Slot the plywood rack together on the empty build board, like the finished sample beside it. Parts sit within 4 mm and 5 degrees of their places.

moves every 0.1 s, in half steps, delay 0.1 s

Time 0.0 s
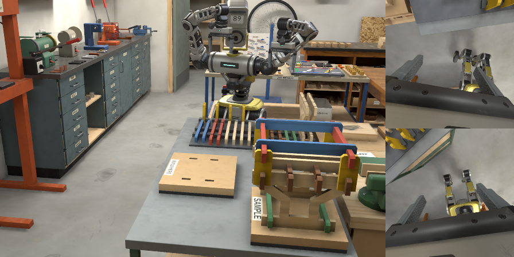C519 R537583812500600500412500548110e497548869 L613597776500600500412500548110e658556831

hold
R500494500 L500494500
R500482500e500482500 L500482500e500482500
R500466500e500464500 L500466500e500464500
R500452500e500456500 L500454500e500456500
R500448500e504458499 L500448500e497456500
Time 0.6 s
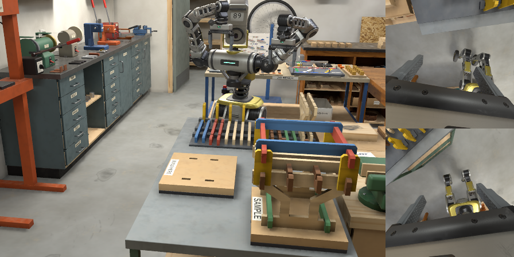C519 R537577812500600500412500548110e498545869 L613591776500600500412500548110e658552831

R500456500e503460500 L500454500e498458501
R500462500e500460500 L500462500e500460500
R500468500e496460501 L500468500e503462500
R500480500e494468500 L500480500e504470499
R500494500
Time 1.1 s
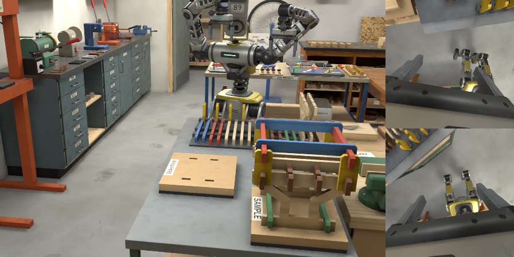C519 R537566812500600500412500548110e498533869 L613580776500600500412500548110e658541831

hold
hold
hold
hold
B501500503
B503500513
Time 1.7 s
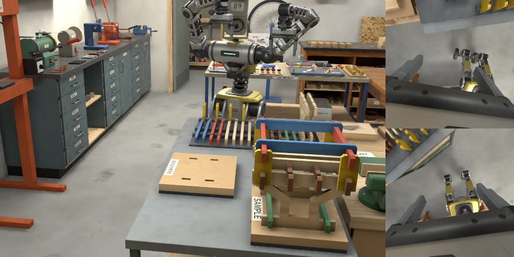C519 R538566812500600500412500548110e497531868 L613580776500600500412500548110e658539831

B506500528
R502500499 L503500500 B509500542
B512501554
R502500499 B514501563
L502500499 B515501569
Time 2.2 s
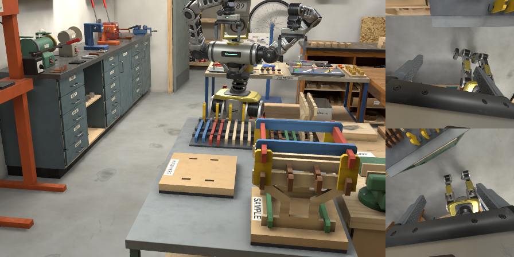C519 R547566804500600500406500535110e499531857 L627580780500600500406500535110e663539839

B515501572
R501500502 B515501571
B515501568
B514501562
B512501553
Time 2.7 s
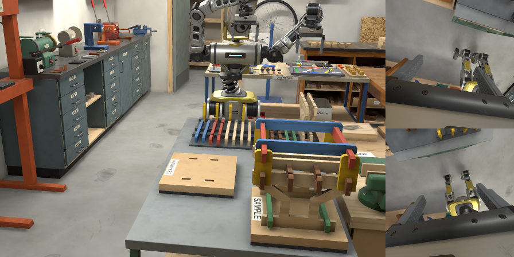C519 R570566793500600500400500507110e510532828 L654580793500600500400500507110e672540861

B509500542
B506500528
R497498500 L497500500 B503500513
B505500496
R497500500 L499500498 B514500478
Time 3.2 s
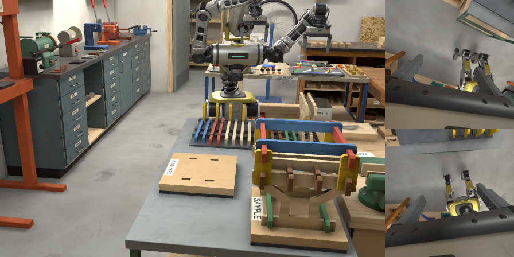C519 R578566791500600500400500498110e515531820 L661580798500600500400500498110e673539868

B527499461
L498502491 B538498447
R496502493 B543498439
B544498439
L498498501 B540498445
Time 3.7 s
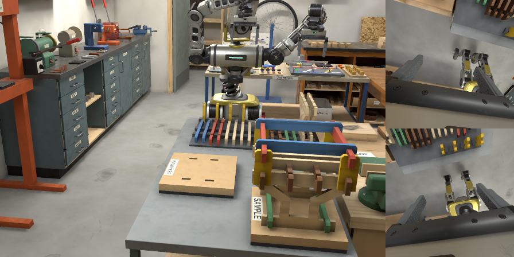C519 R561566772500600500401500516110e506531813 L645580764500600500401500515110e669539836

B531498456
B519499472
R502498506 L502498506 B506500488
R505498506 L507498508 B498500491
B496500480
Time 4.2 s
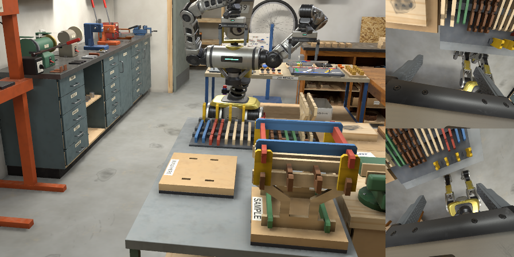C519 R548566762500600500404500528110e497532808 L630580744500600500404500527110e662539807

L497500500 B496500465
B496500451
B495500441
B494501434
R498500501 B493501429
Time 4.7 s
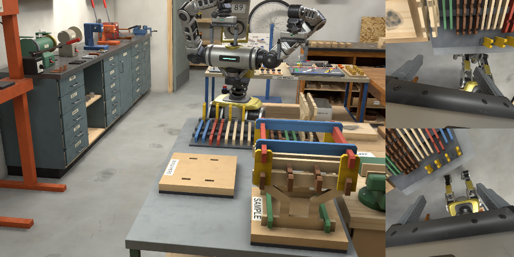C519 R536566768500600500410500543110e493532820 L613580736500600500410500543110e656539795

L499500498 B493500426
B494500427
B494501430
B494501436
B495500445
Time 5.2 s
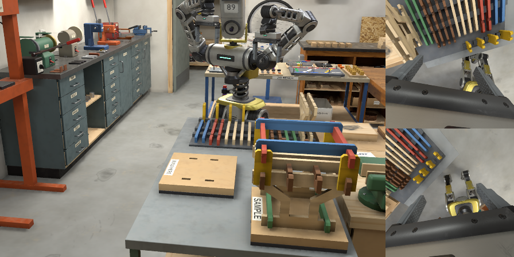C519 R516566781500600500425500566110e489532843 L582580730500600500425500566110e640539775

L501500502 B496500456
B497500468
B498500481
R503500497 L504500499
hold
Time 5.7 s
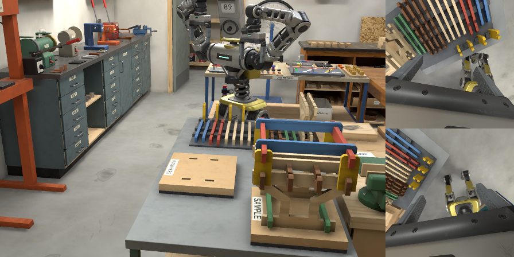C519 R509566789500600500434500575110e490532856 L568580730500600500434500575110e629539766

R502500499
hold
hold
L522512486500492500460
L548524469500482500460
L567534458500476500460
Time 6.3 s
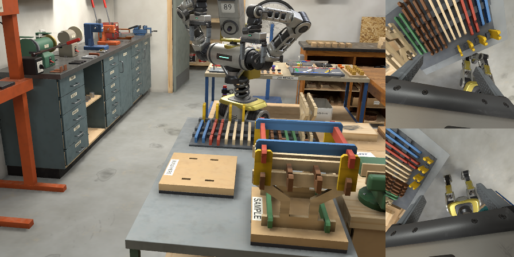C519 R509566789500600500434500575110e490532855 L570581729500600500432500573096e630540766

L576538450500472500463
L579542448500470500500e535534501
L580542446500470500500e531530502
L582540448499472498500e527528501
L582540448499470498500e521526500
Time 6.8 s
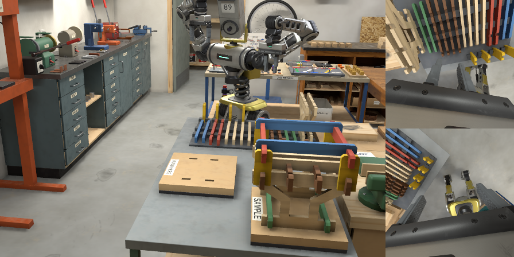C519 R509566789500600500434500575110e490531856 L592592714499600500414499551033e642552765

L580542449499470498500e517522498
L580540449499470498500e512520495
L580540449499470498500e508520491
L577540449500472500500e504520486
L564534458500478500500
